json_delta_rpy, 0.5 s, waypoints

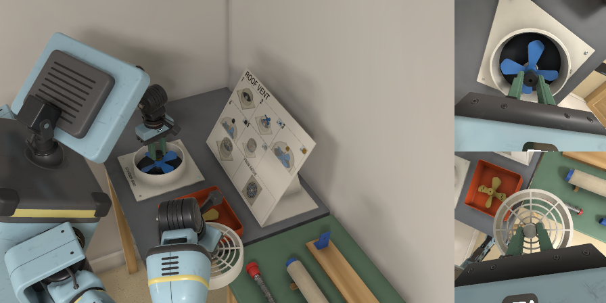R 379 -292 183, 37 23 -90, 50 -86 -1, 27. L 464 193 67, -1 0 -100, -98 -19 1, 27. Base. Camera 46 -972 1118, 38 66 -65, 86 -50 -1

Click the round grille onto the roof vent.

{"right": {"position": {"x": -0.5, "y": 0.2, "z": 0.8}, "grip": 0.14}, "left": {"position": {"x": -0.8, "y": -0.3, "z": 0.0}, "rotation": {"roll": -0.4, "pitch": -0.3, "yaw": -32.9}, "grip": 0.14}, "base": {"forward": -0.1, "left": 0.1, "turn_left": 0.0}}
